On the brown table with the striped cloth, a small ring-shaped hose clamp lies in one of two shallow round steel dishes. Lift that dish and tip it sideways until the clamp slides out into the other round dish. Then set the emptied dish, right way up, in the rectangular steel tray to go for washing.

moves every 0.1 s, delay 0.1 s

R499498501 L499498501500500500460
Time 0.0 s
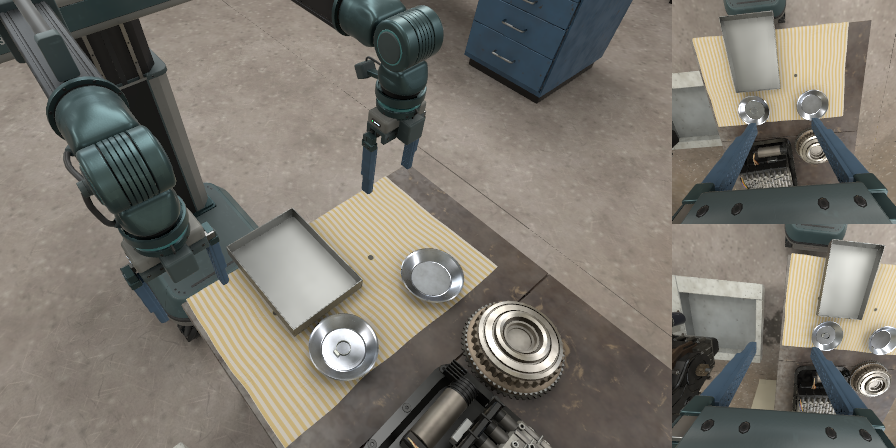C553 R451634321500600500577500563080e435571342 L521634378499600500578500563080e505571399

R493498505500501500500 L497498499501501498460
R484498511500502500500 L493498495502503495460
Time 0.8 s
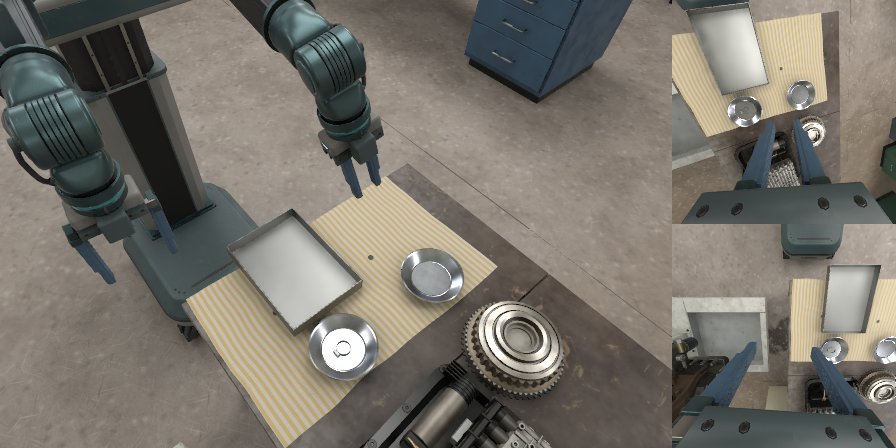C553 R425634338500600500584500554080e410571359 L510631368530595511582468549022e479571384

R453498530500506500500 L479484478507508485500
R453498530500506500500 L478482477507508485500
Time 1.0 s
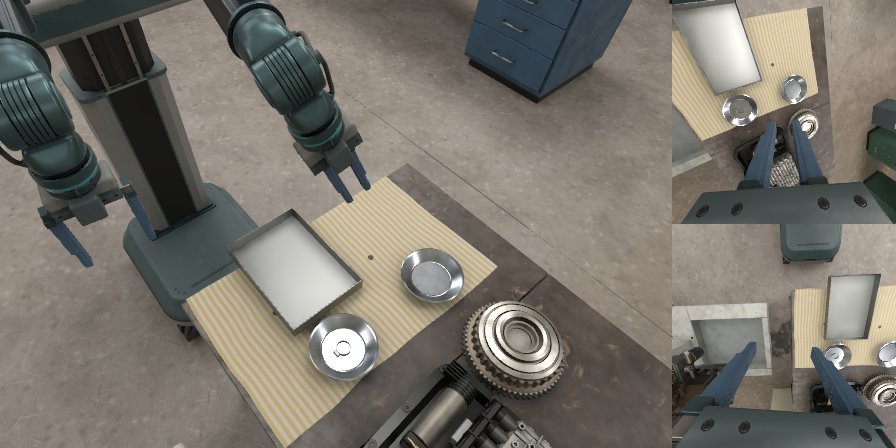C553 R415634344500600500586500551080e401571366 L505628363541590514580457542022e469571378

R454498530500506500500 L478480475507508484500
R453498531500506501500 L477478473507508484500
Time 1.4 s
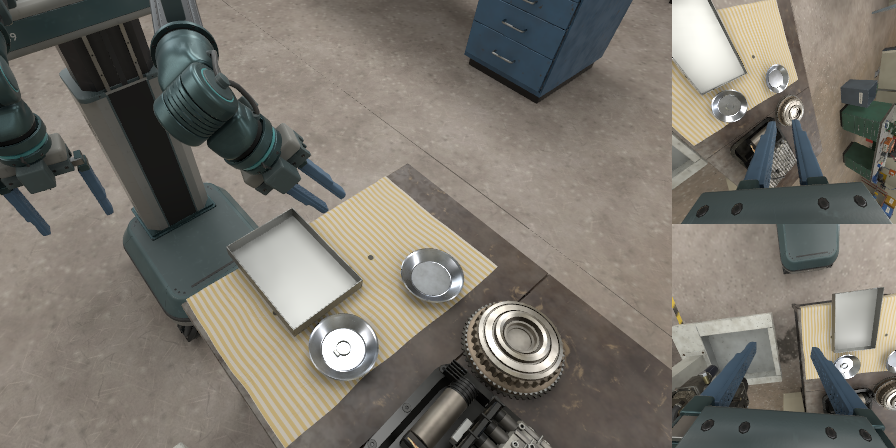C553 R397634355500600500590500544080e387571377 L497621353560578516573438529022e454571369

R456498528500505500500 L475474472506508486500
R461498526500504500500 L477476474506507487500
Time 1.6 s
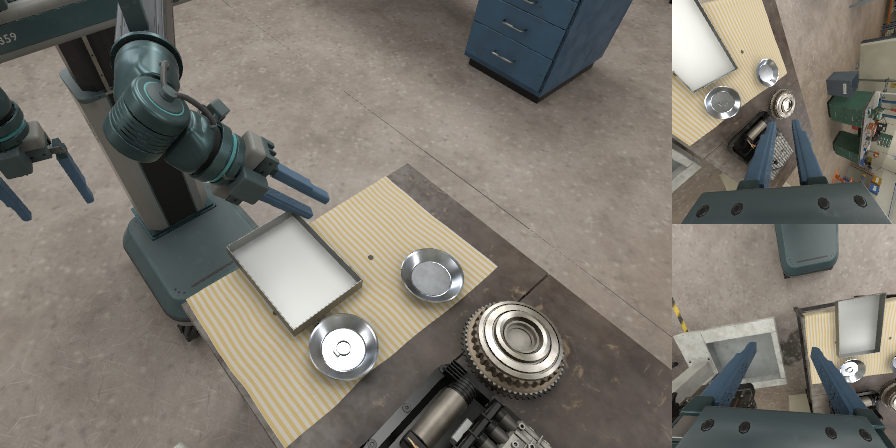C553 R385634363501600500592500539080e374571387 L490614345571568515566427520022e440571361

R468499522500504501500 L480479479505505489500
R473499518500504501500 L483482482504504491500
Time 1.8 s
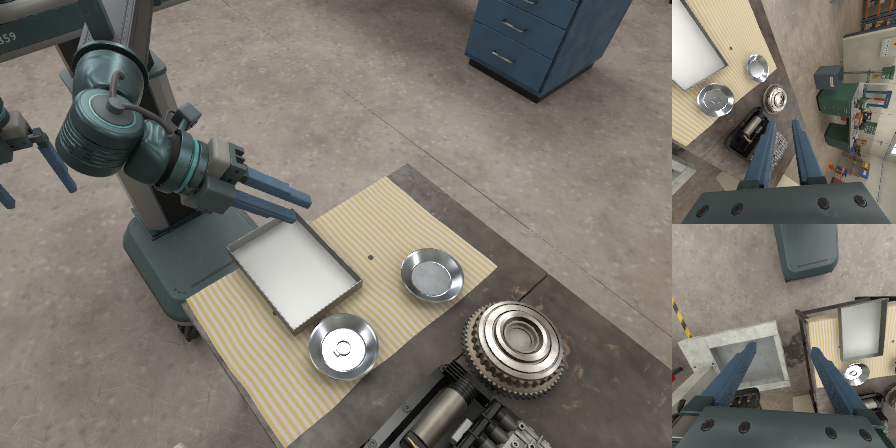C553 R378634368501600500593500536080e368571392 L485610340577562515560421514022e433571356

R479499514 L487485486503504493500
R485498511501502500500 L490488490502503495500
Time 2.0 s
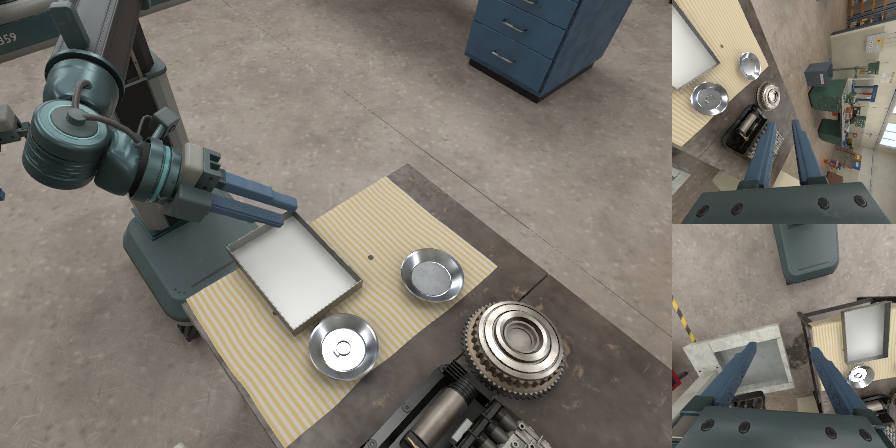C553 R373634370500600500594500534080e364571395 L482607336581557514556418511022e428571353

R491498507 L494492495501502497500
hold
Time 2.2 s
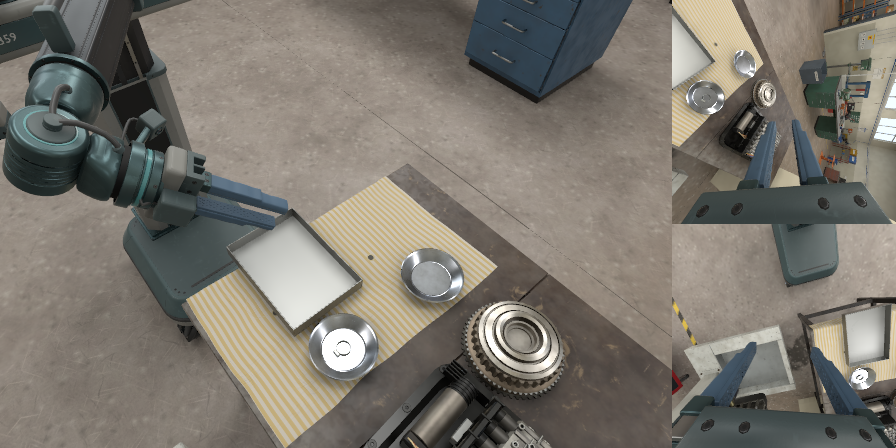C553 R371634372500600501594499533080e363571396 L481606335583555514554416509022e426571352

L500498501500500500500
hold
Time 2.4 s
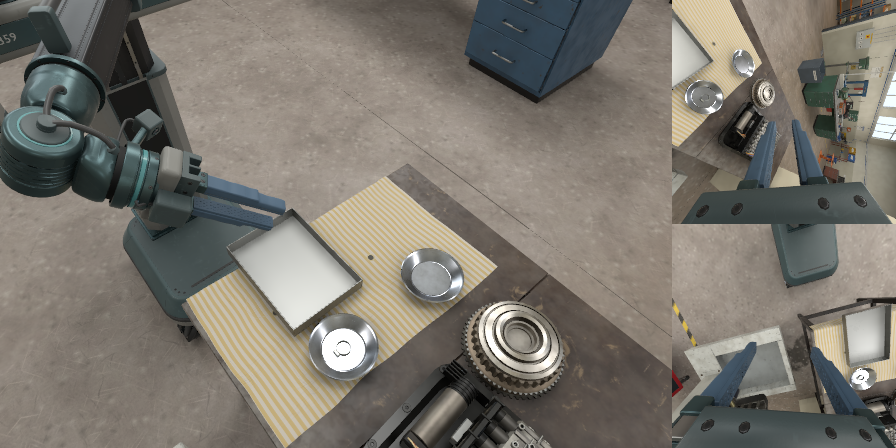C553 R371634372500600501594500533080e362571396 L481606334583554514554416509022e426571352

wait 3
L500498503
L500498504
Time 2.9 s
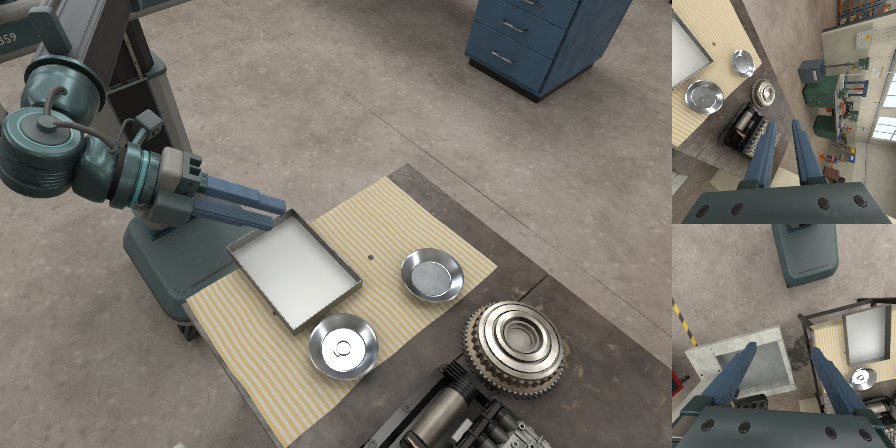C553 R371634372500600501594500533080e363571396 L481606334583554514554416509022e426571352

hold
hold
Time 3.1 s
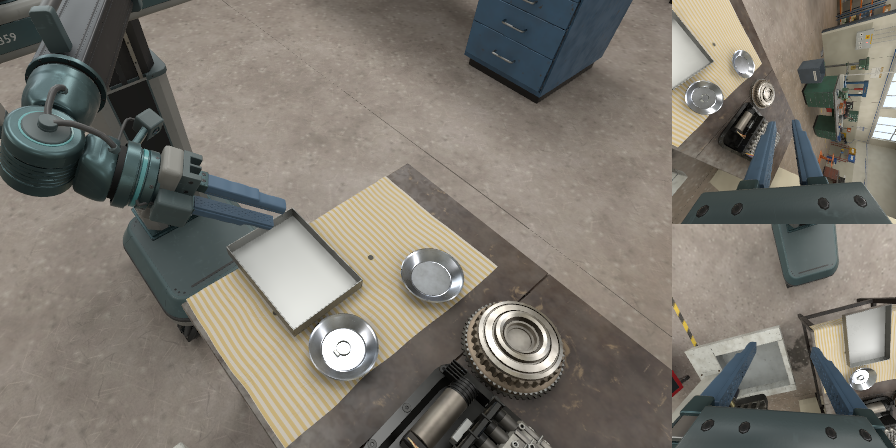C553 R371634372500600501594500533080e363571396 L481606335583554514554416509022e426571352

hold
R499499502
R499501502 L499501502
R500505502e500507501 L499505502e500507499
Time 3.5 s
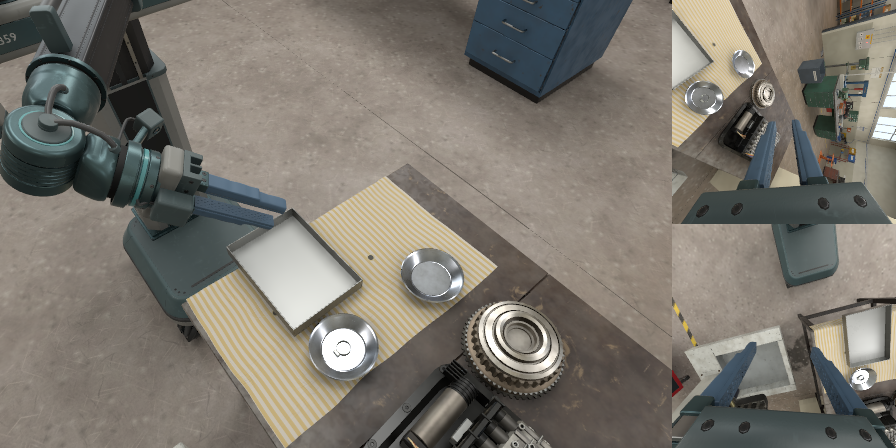C553 R371634372500600501594500533080e362571396 L481606335583554514554416509022e426571352

R500510501e501511500 L500509501e500511499
R500513501e500515500 L500513501e500515499
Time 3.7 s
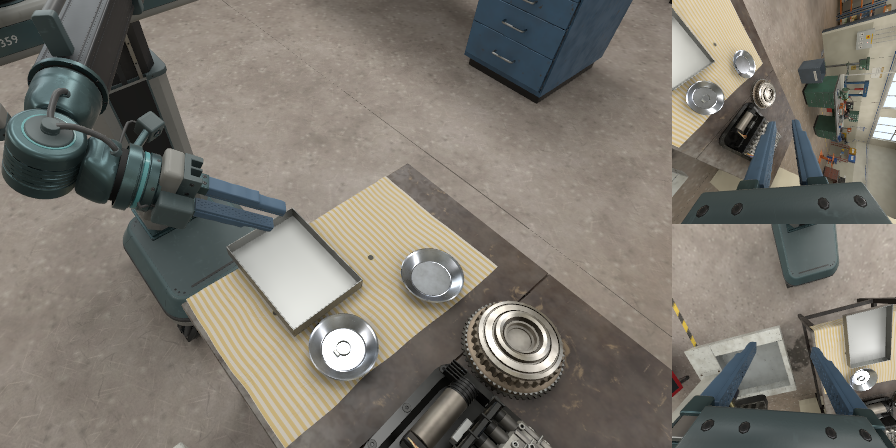C553 R371636372500600501594500533080e363572396 L480607335583554514554416509022e426572352

R500517501e500518501 L500517502e500518500
R500521502e500521501 L500520502e501521500
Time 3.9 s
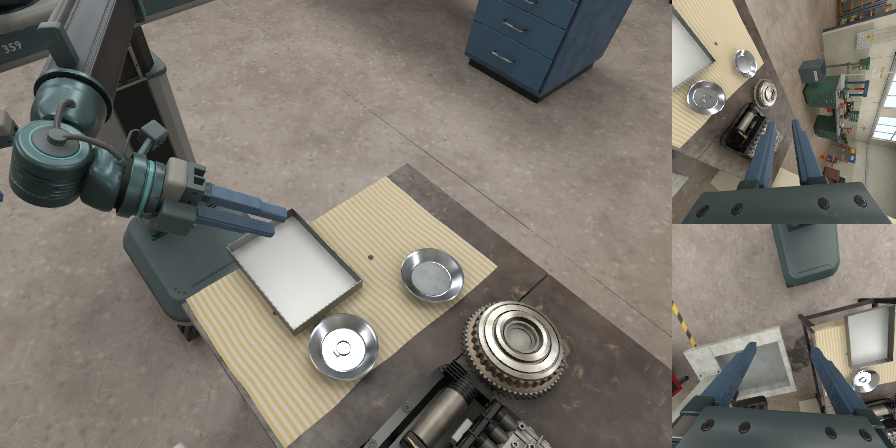C553 R371640372500600501594500533080e363577396 L481612335583555514554416509022e426577352

R500524502e500522501 L500523502e501522500
R500527501e500522501 L500526501e502522500
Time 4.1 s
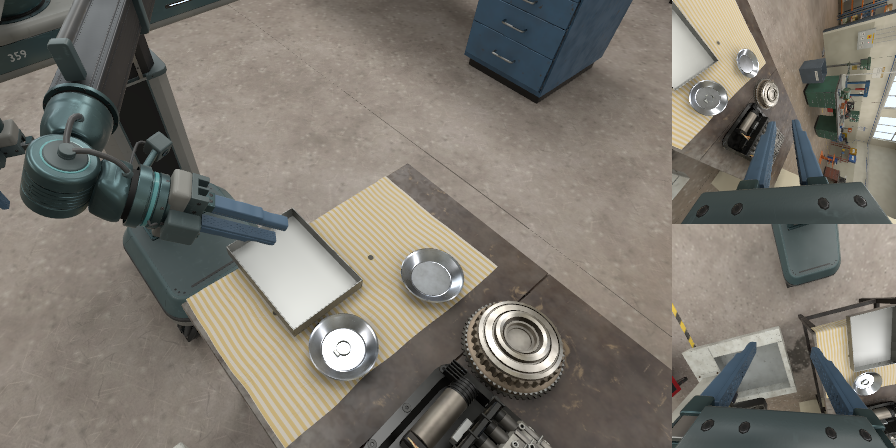C553 R371645372500600501594500533080e363582396 L481617335583555514554416509022e426582352

R500528501e500522501 L500527501e502522500
R500527502e500522501 L500524502e501522500
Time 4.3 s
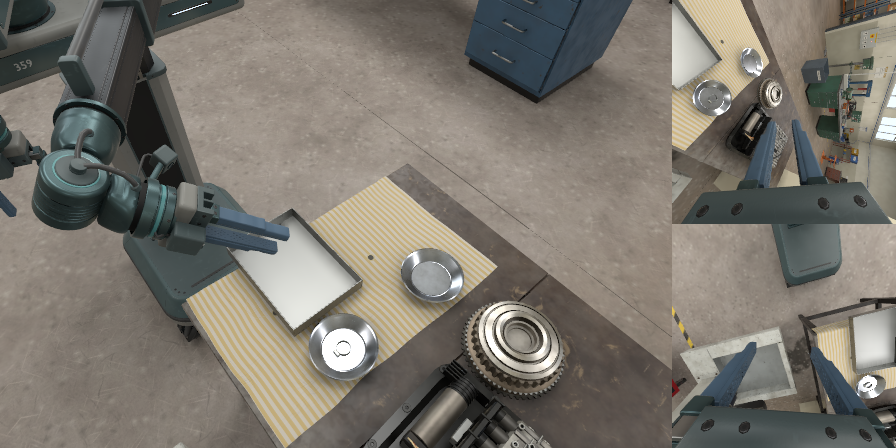C553 R371650372500600501594500533080e363587396 L481623335582556514555417509022e426587352

R500527502e500522501 L500523502e500522500
R499528502e500522501 L499524502e500522500
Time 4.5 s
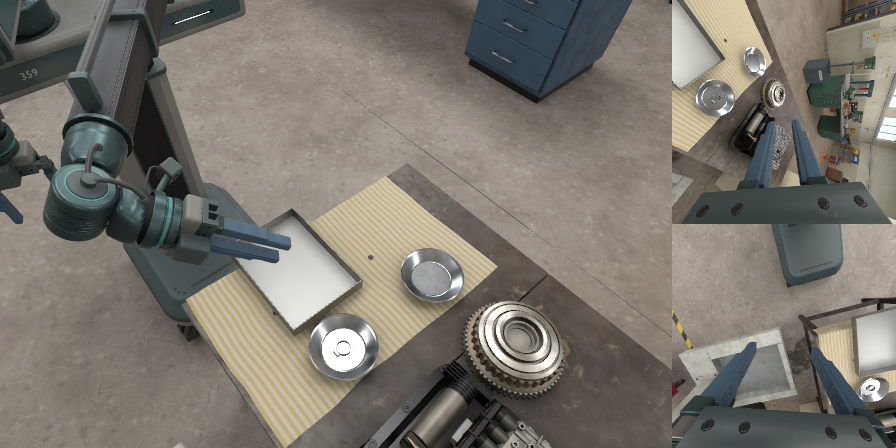C553 R371655372500600500594500533080e363592396 L481628335582556514555417509022e426592352

R499528501e500522500 L500524501e501522500
R500528501e500522500 L500523501e500522500
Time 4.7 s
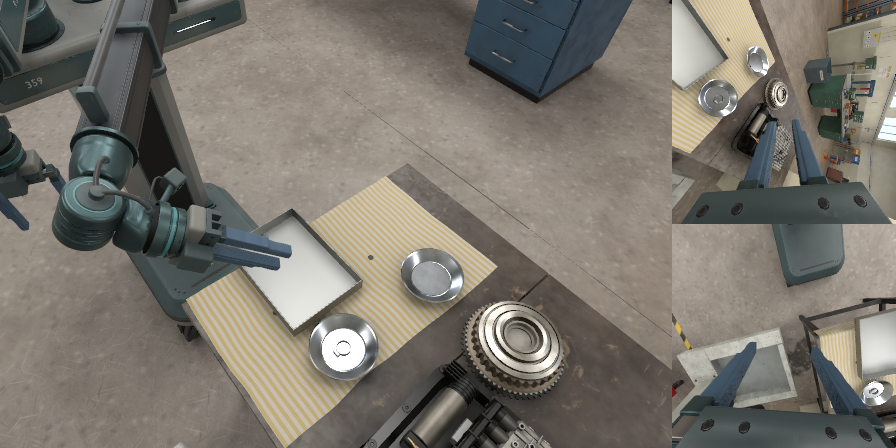C553 R371660372500600500594500533080e362597396 L481633335582556514555417509022e426597352

R500528501e501522500 L500523502e500522500
R500528501e500522501 L500524502e500522500
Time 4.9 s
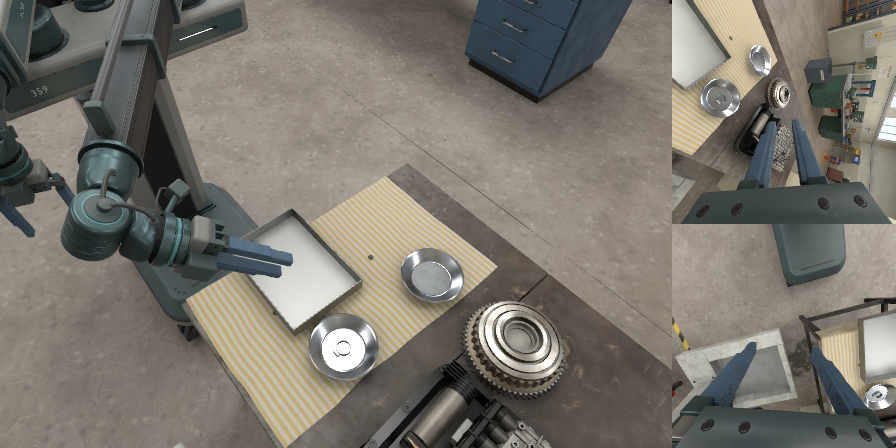C553 R371665372500600501594500533080e363602396 L481638335582556514555417509022e426602352

R500528501e500522501 L500524502e500522500
R500528502e500522501 L500524501e500522500
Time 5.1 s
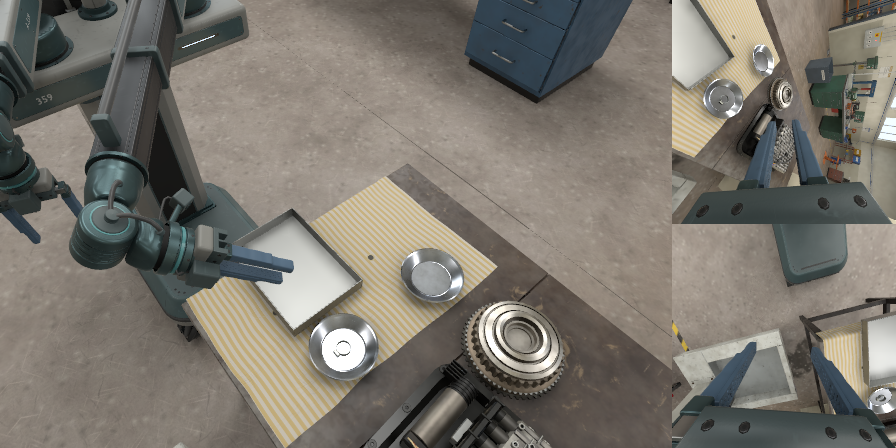C553 R371669372500600500594500533080e363605396 L481642335582556514555417509022e426605352

R500528502e500522501 L500524501e500522500
R500528501e500522501 L500523502e500522500
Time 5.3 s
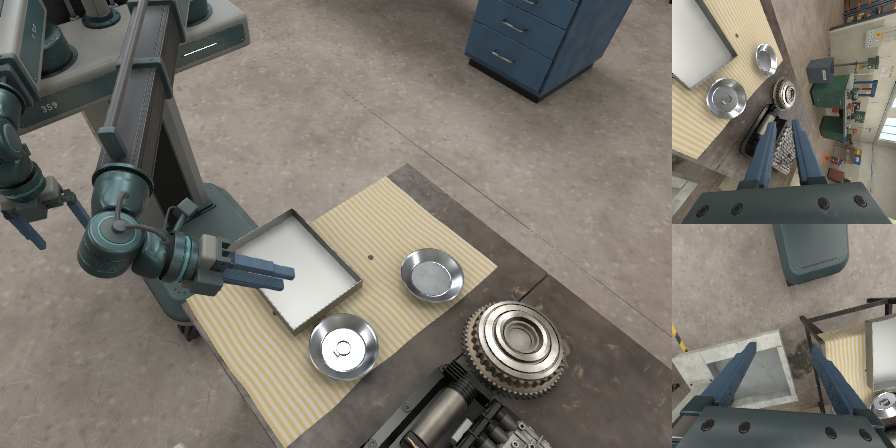C553 R371675372500600501594500533080e363612396 L481648335582556514555417509022e426612352

R500528501e500522500 L499523502e500522500
R500528501e500522501 L499523502e500522500
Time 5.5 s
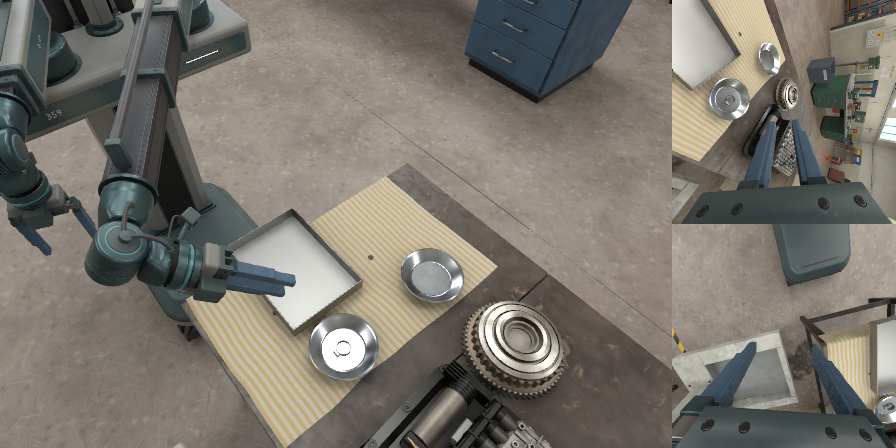C553 R371680372500600500594500533080e363617396 L481653335582556514555417509022e426617352

R500528502e500522501 L500523501e500522499
R500528502e500522501 L500523501e500522499
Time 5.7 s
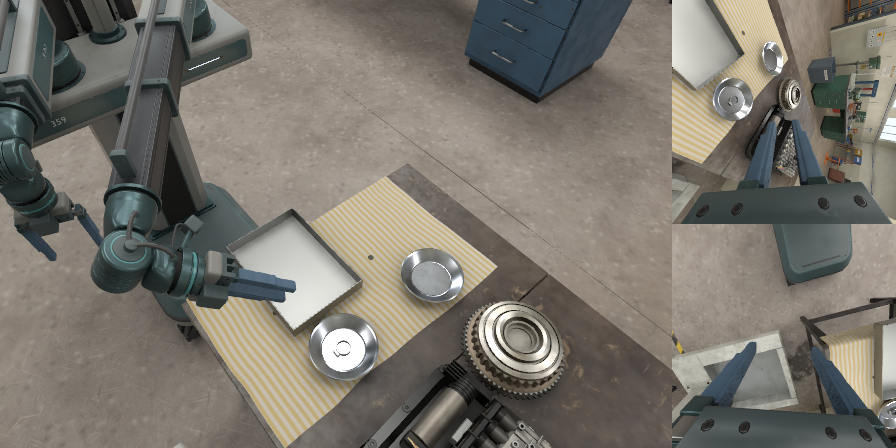C553 R371685372500600501594500533080e363622396 L481658335582556514555417509022e426622352

R500527501e500522501 L500523501e500522499
R499527501e500522500 L500523502e500522500
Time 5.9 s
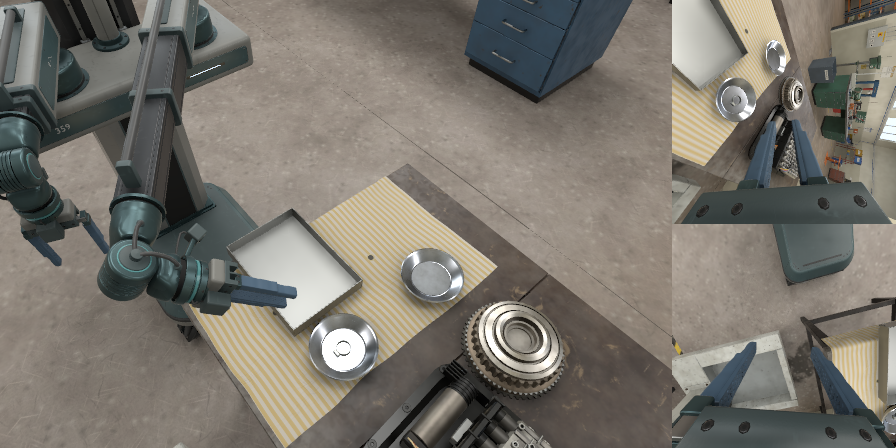C553 R371690372500600500594500533080e363627396 L481663335582556514555417509022e426627352

R499527501e500522501 L500523502e500522500
R500527501e500522501 L500523501e500522500
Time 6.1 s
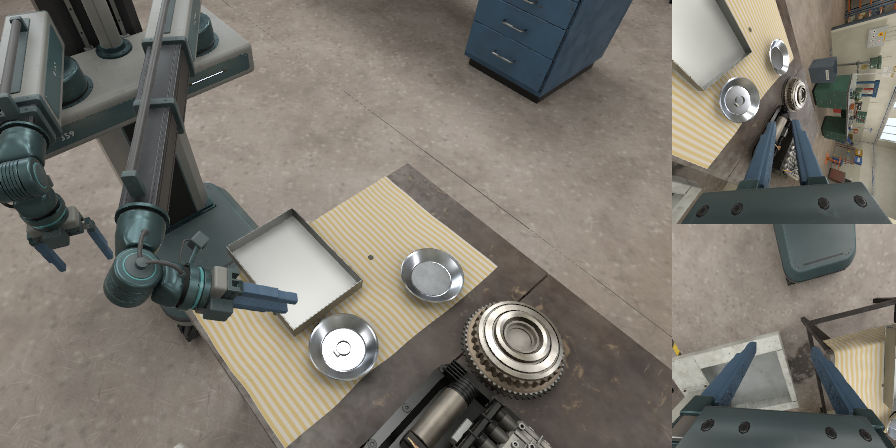C553 R371694372500600501594500533080e363630396 L481666335582556514555417509022e426630352

R500527501e501522501 L500523501e500522499
R500528502e500522501 L500524501e500522500
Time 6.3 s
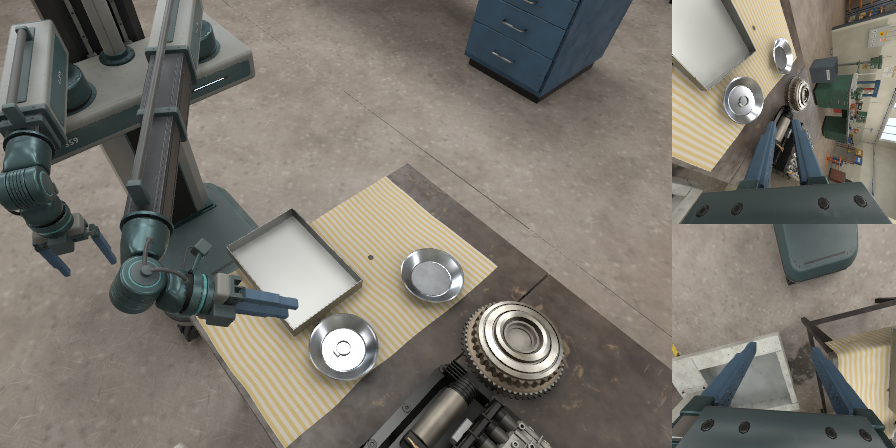C553 R371700372500600501594500533080e363637396 L481673335582556514555417509022e426637352

R500527502e500522501 L499523502e500522500
R500526501e500522501 L500522502e500522500
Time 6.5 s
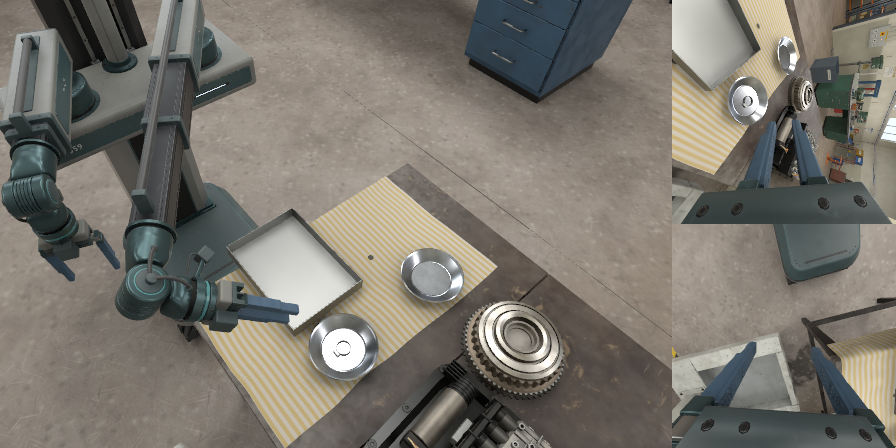C553 R371705372500600501594500533080e363642396 L481678335582556514555417509022e426642352

R500524501e500522500 L500520501e499522500
R500520501e500521501 L500516501e498521499
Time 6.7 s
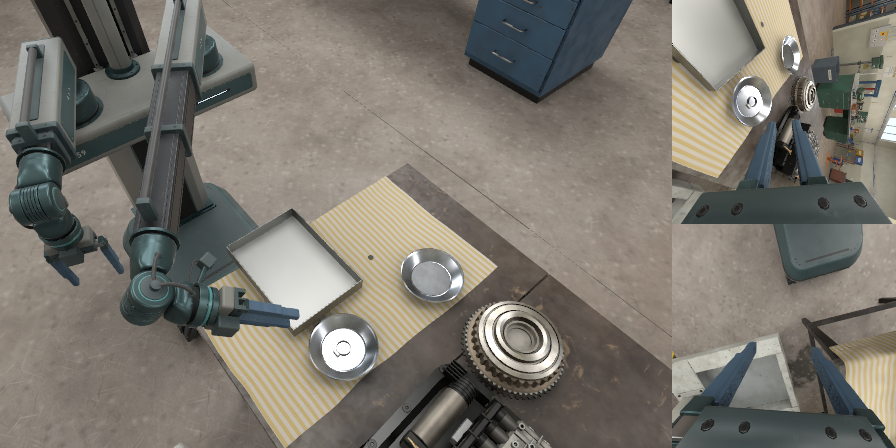C553 R371710372500600501594500533080e363647396 L481682335582555514554417509022e426647352

R500514501e500516501 L499512501e498516499
R500508501e500510501 L499507502e499510500
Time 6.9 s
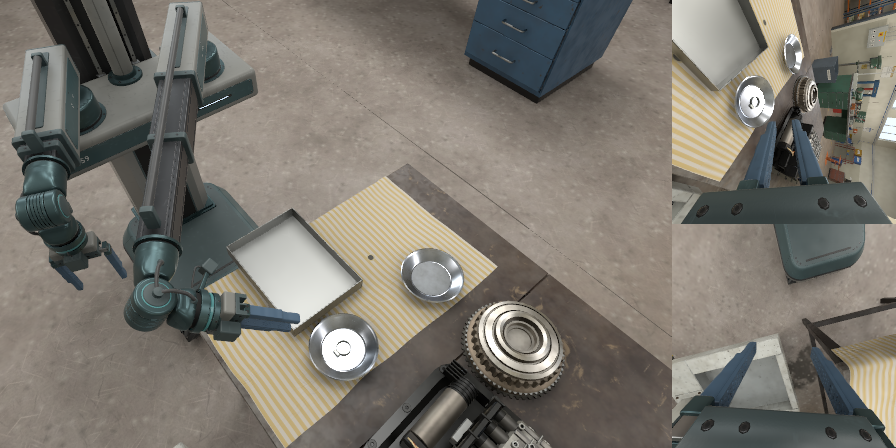C553 R371714372500600501594500533080e363651396 L481686335583554514554416509022e426651352

R500503501e500504501 L500502501e500504500
L500500501
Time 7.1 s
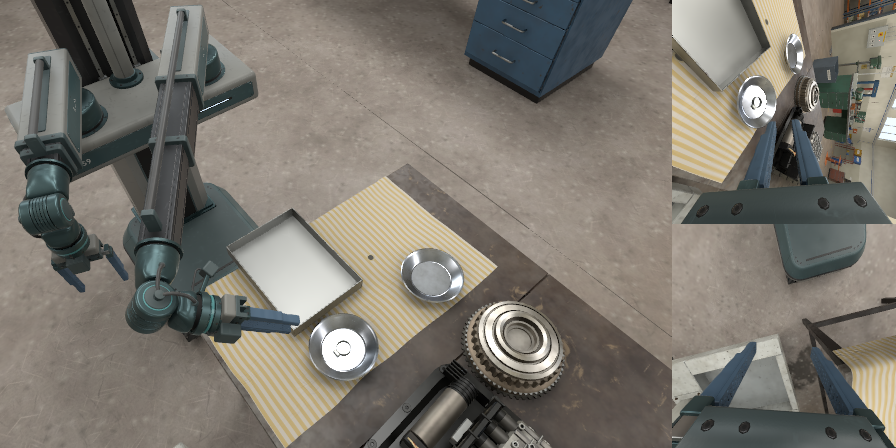C553 R371715372500600501594500533080e363652396 L481687335583554514553416509022e426652352

hold
hold
hold
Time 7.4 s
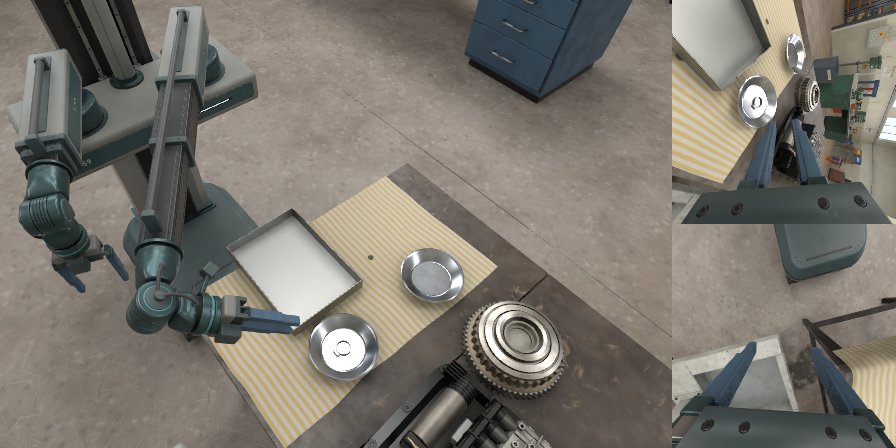C553 R371715372500600501594500533080e363652396 L481687335583554514554416509022e426652352

R500503501e500504501 L500502501e500504500
R500510501e500511501 L500509501e500511500
R500517501e500518501 L500517501e500518500
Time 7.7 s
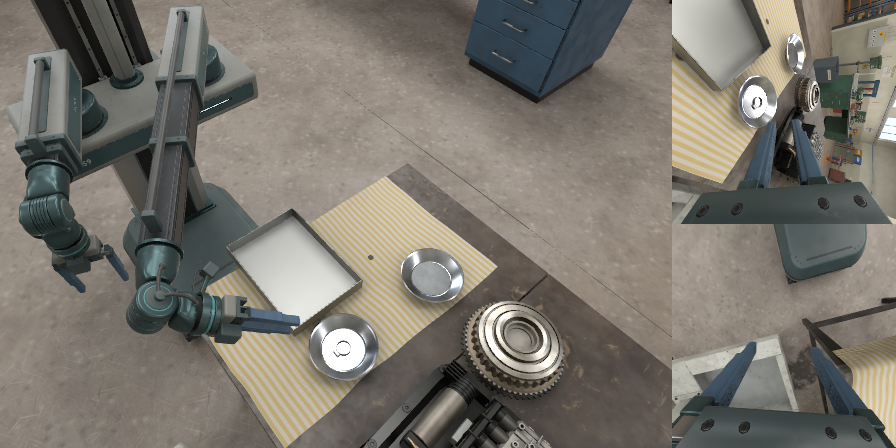C553 R371716372500600501594500533080e363654396 L481688335583554514554416509022e426654352

R499523501e500521501 L500523501e501521500
R499528501e500522501 L500528502e503522500
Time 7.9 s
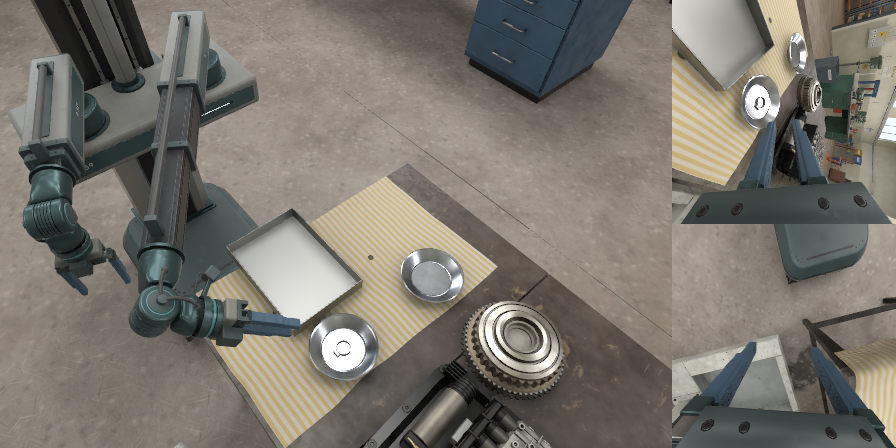C553 R371721372500600501594500533080e363659396 L481692335583555514554416509022e426659352

R500528501e500523501 L500527502e502523500
R500528501e500522501 L500524501e501522500
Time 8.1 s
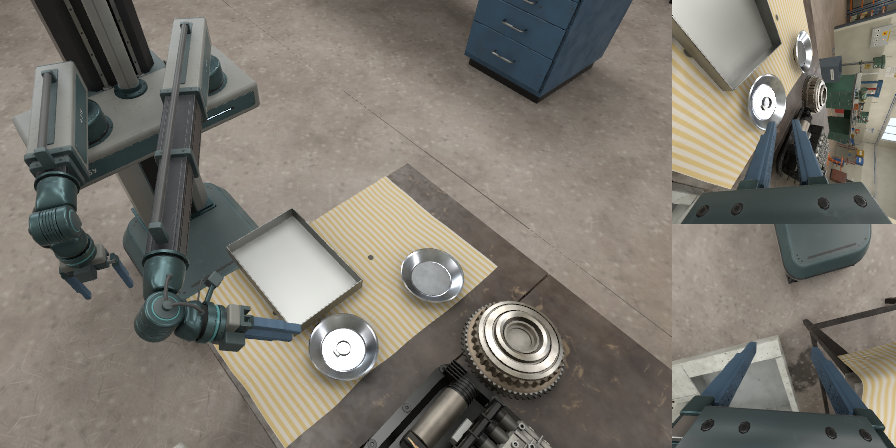C553 R371726372500600501594500533080e363664396 L481698335582556514555417509022e426664352

R500527502e500522501 L500522501e500522499
R500528501e500522501 L500523501e500522500
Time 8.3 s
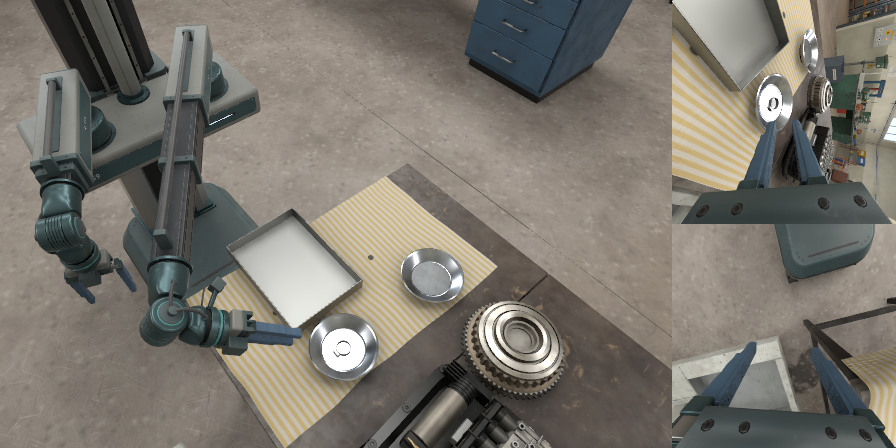C553 R371731372500600500594500533080e363669396 L481703335582556513555417509022e426669352

R500527501e500522501 L500523501e500522500
R500526501e500522501 L500522501e500522500
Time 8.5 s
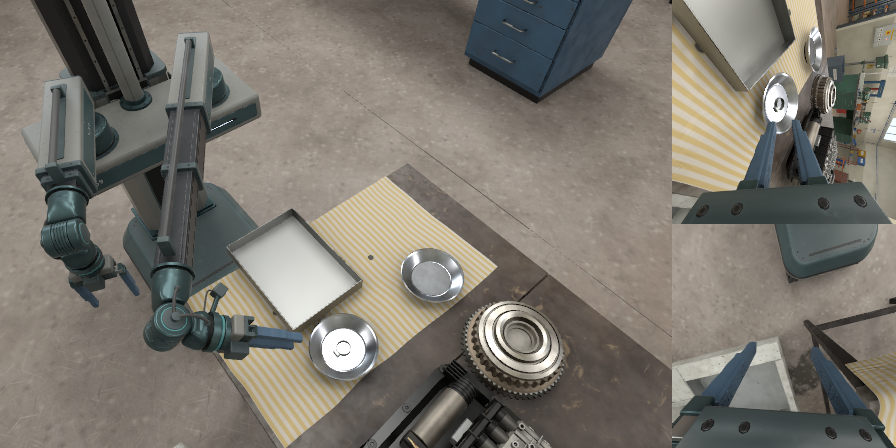C553 R371736372500600500594500533080e363674396 L481708335582556514555417509022e426674352

R500521501e500522501 L500517501e498522500
R500513501e500514501 L499509501e498514500
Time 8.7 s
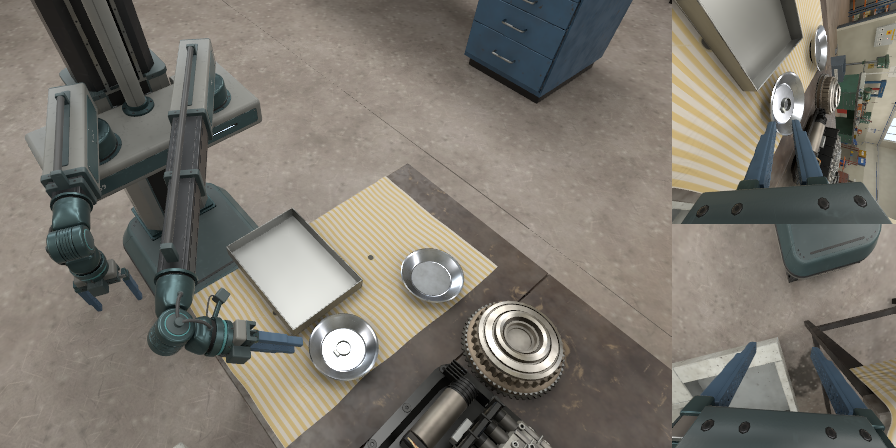C553 R371741372500600501594500533080e363679396 L481713335582555514555417509022e426679352

hold
hold
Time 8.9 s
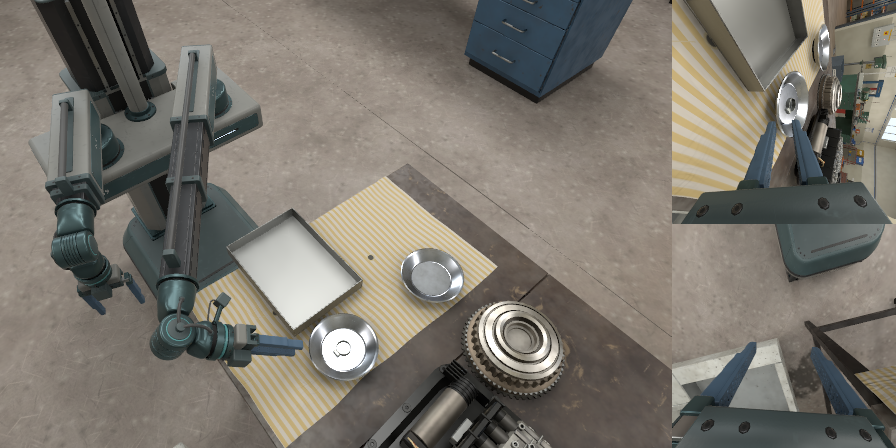C553 R371743372500600501594500533080e363680396 L481715335583554514554416509022e426680352

hold
hold
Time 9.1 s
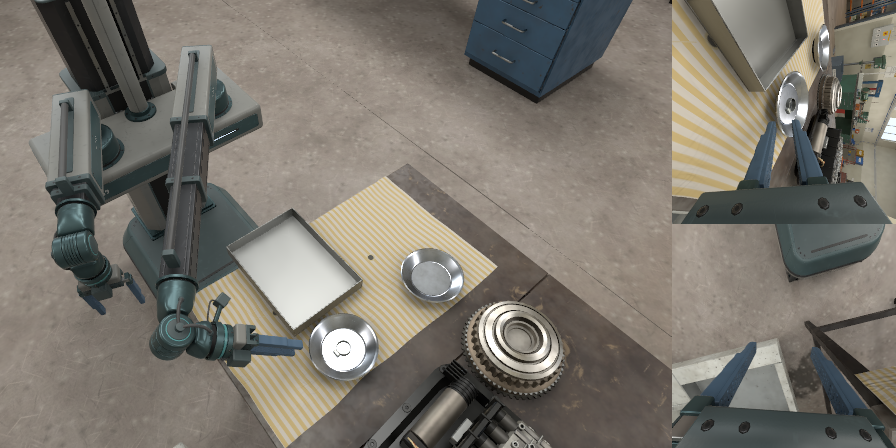C553 R371743372500600501594500533080e363680396 L480714335583554514554416509022e426680352

L504503502500500502500
L508508503499500505500
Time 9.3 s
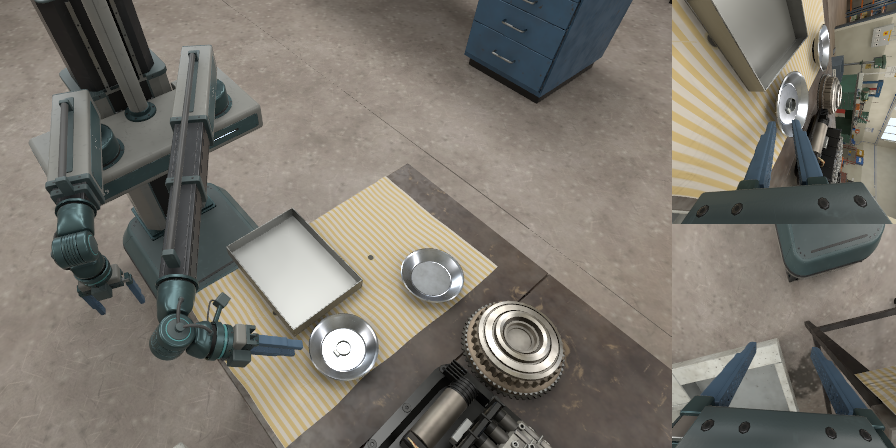C553 R371743372500600501594500533080e363680396 L481715335583555514554416509022e426680352

L513513504498500508500
L515515505498500510500
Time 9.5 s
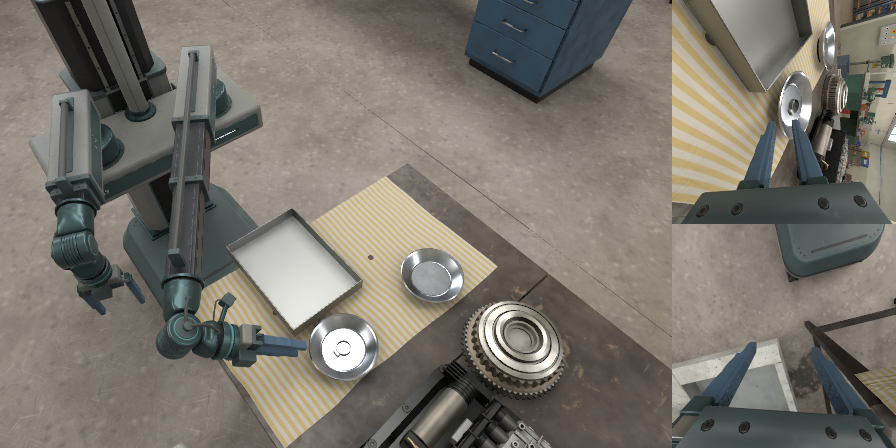C553 R371743372500600501594500533080e363680396 L484718336579560513559420510022e430680353

L515514504499500509500
L513511504499500507500
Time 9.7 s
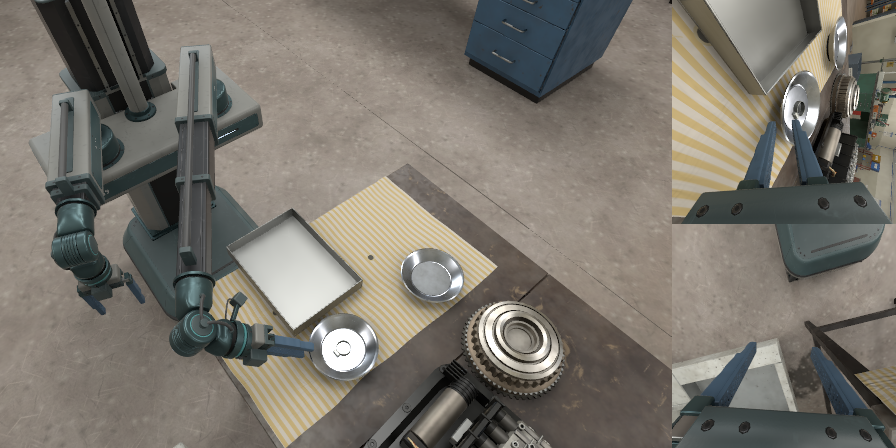C553 R371743372500600501594500533080e363680396 L487721336575565513565424510022e436680354

L510507503499500505500
L507504502499500504500
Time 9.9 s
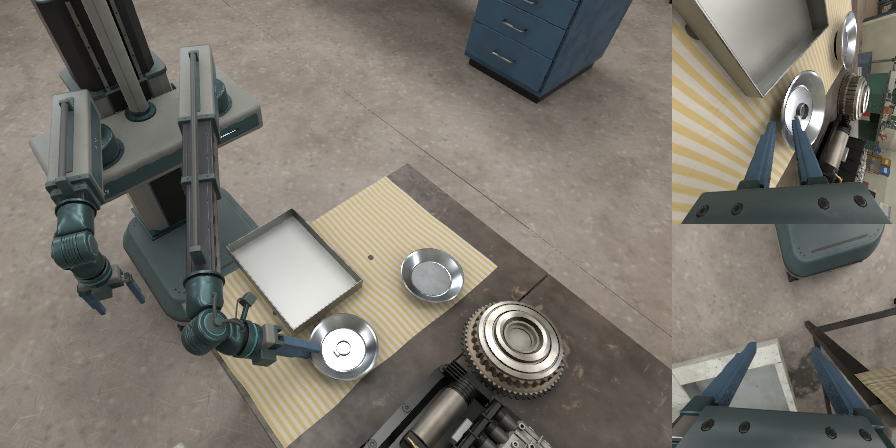C553 R371743372500600501594500533080e363680396 L489723337572568512567427511022e438680354

L504502501
hold
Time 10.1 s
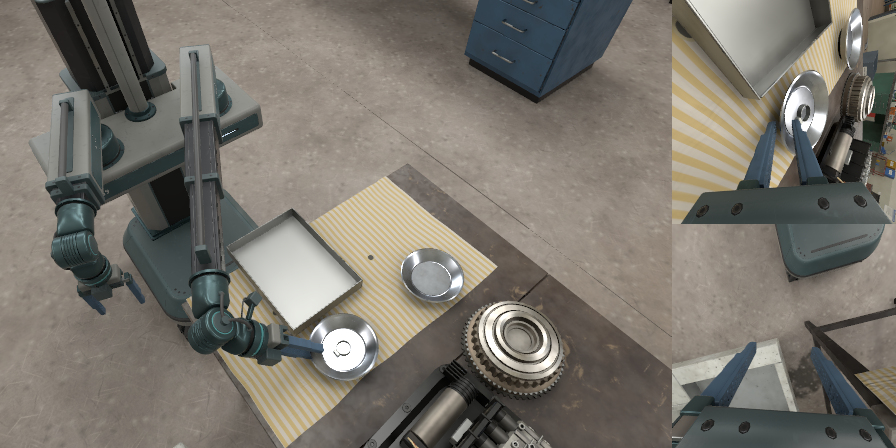C553 R371743372500600501594500533080e363680396 L490724337570570512569429511022e441680355

hold
L500498501500500500477
hold
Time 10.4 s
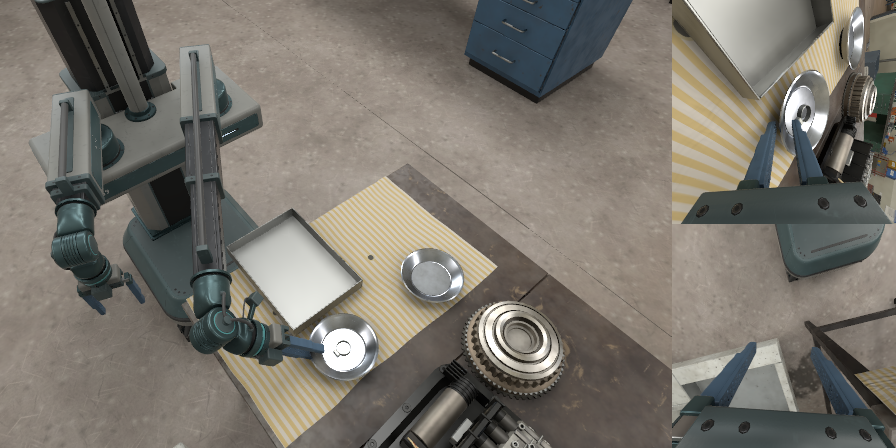C553 R371743372500600501594500533080e363680396 L490724337570570512569429511022e441680355

hold
hold
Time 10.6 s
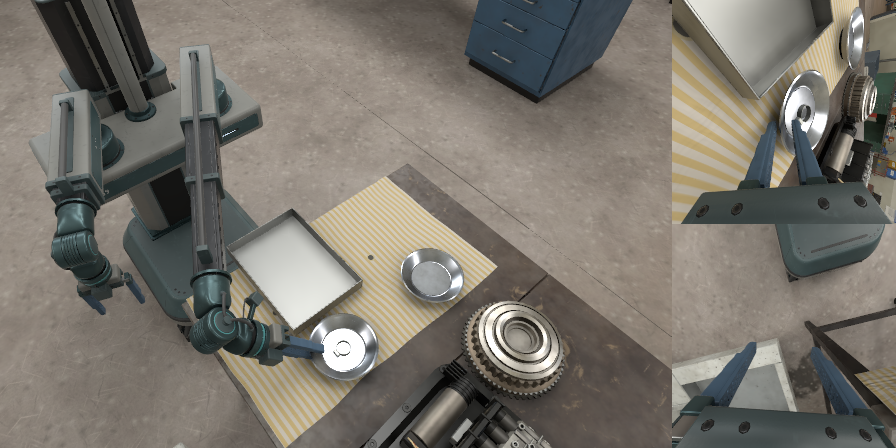C553 R371743372500600501594500533080e363680396 L490724337570570512569429511007e441680355

hold
hold
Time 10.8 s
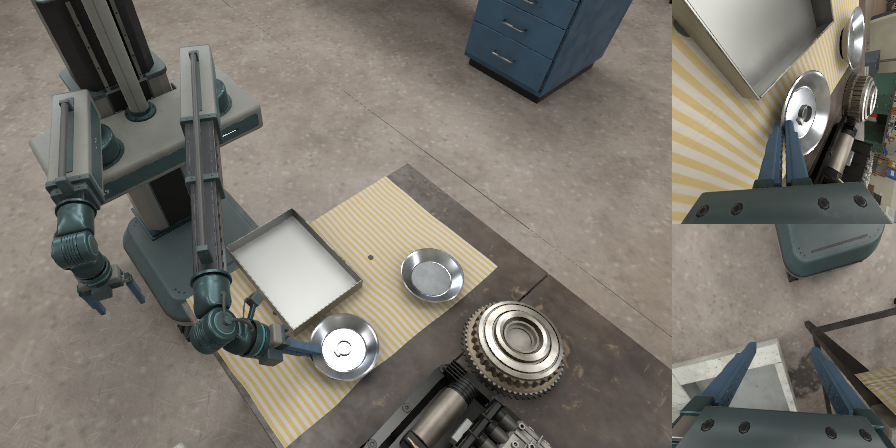C553 R371743372500600501594500533080e363680396 L490724337570570512569429511003e441680355

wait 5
L499497500
hold
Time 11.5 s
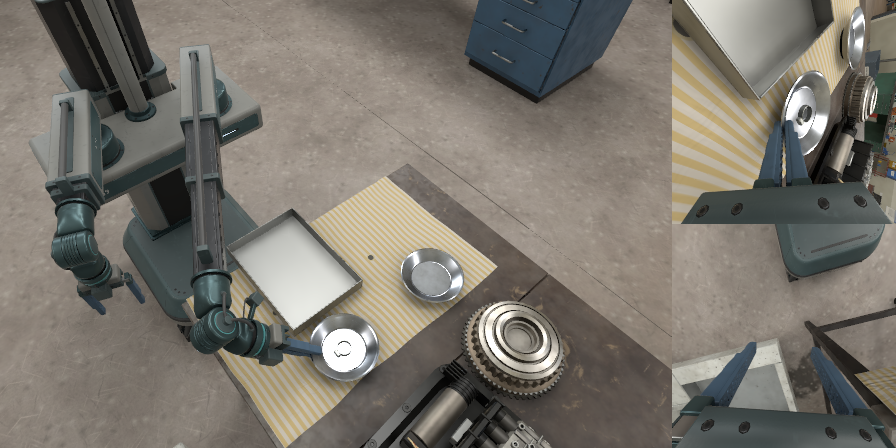C553 R371743372500600501594500533080e363680396 L490724337570570512569429511003e441680355

hold
hold
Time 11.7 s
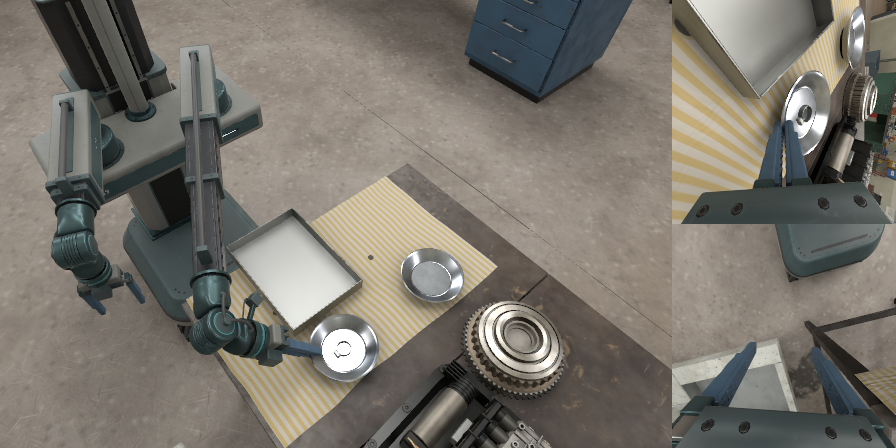C553 R371743372500600501594500533080e363680396 L490724337570570512569429511003e441680354

R500496501 L500495501
R500490501e500491501 L500488501e500491500
R500481501e500483501 L500480501e499483500
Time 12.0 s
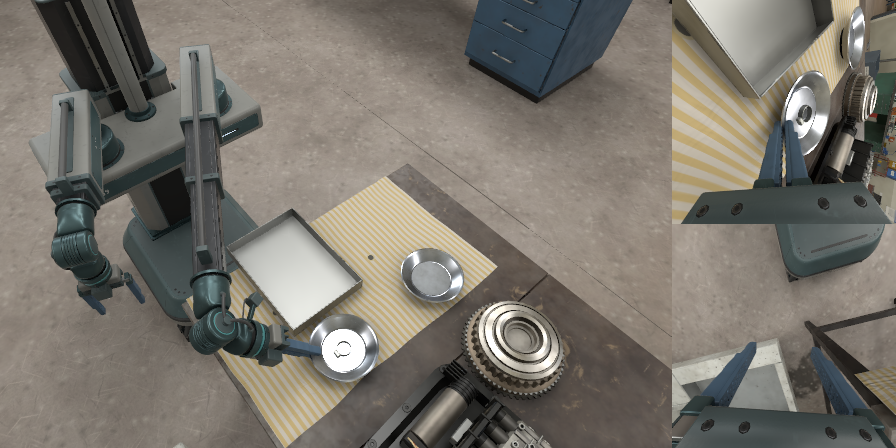C553 R371742372500600501594500533080e363679396 L490724337570570512569429511003e441679354

R500475501e500479500 L500474501e499479500
R500474501e500477500 L500472501500500499500e498477500
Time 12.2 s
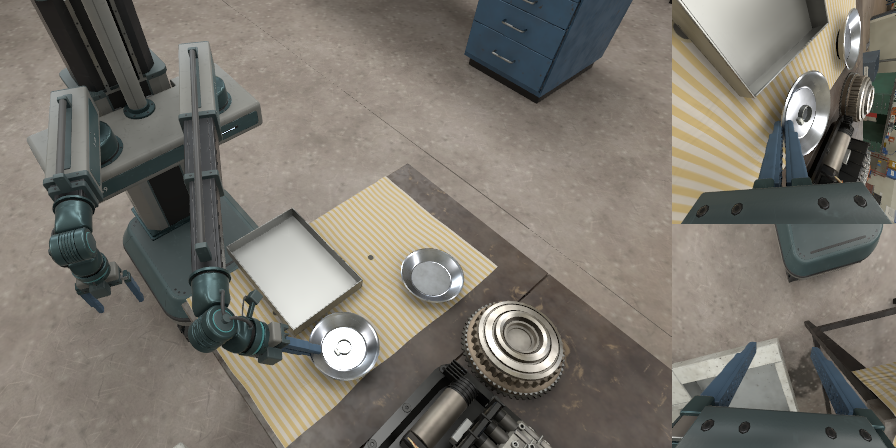C553 R371738372500600501594500533080e363674396 L490720337570570512569429511003e441674354

R500479501e500480500 L500477501e499480500
R500487501e500489500 L500486501e500489500
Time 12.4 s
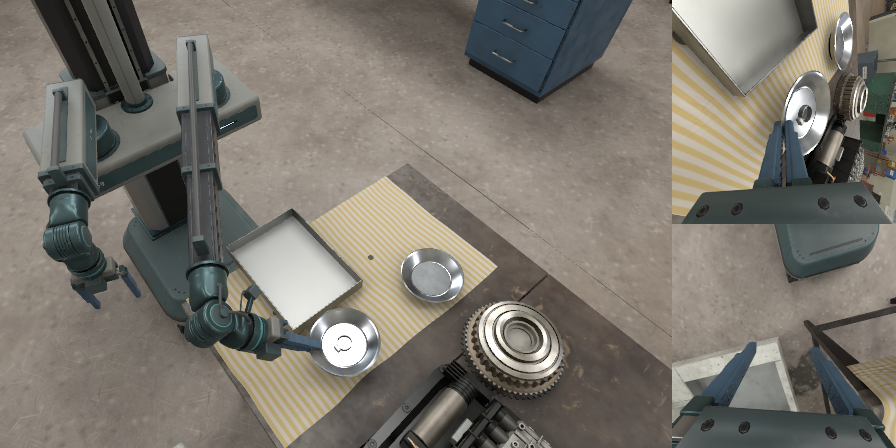C553 R371733372500600501594500533080e363669396 L490714337570570512569429511003e441669354

L500494501
hold
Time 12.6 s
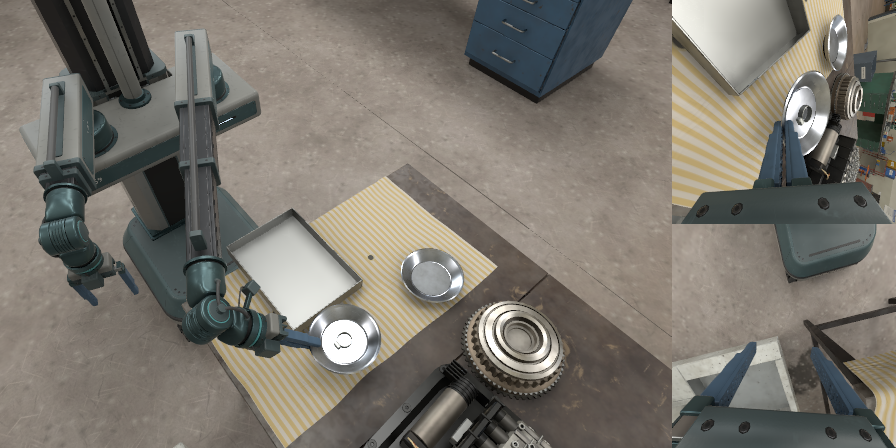C553 R371731372500600501594500533080e363668396 L490712337570570512569429511003e441668354

hold
hold
